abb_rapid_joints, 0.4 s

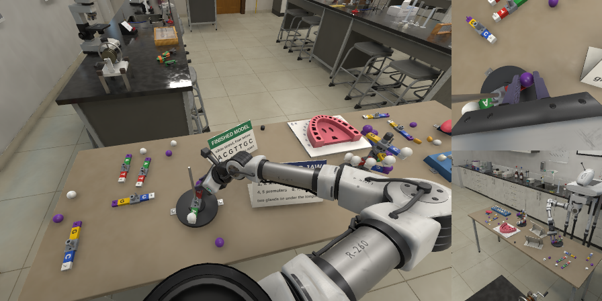R joints 81 94 -112 126 -87 30 -17, 671 -17 54, 37 53 -76, 81 -59 -2, 27. Torso joints 680. Base. Head -13 46. Camera 249 -17 653, 68 -15 -72, -22 -98 0
MoveAbsJ [81.0,94.3,-111.8,125.6,-86.7,30.4,-17.1], vmax, fine, tool0;
g_MoveTo 26.9;
Set_torso [679.8];
Set_base [0.0,0.0,0.0];
Set_head [-12.5,45.9];

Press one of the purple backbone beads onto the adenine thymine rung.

MoveAbsJ [80.8,94.0,-112.5,125.3,-87.3,30.0,-17.1], vmax, fine, tool0;
g_MoveTo 36.9;
Set_base [0.1,0.1,0.0];
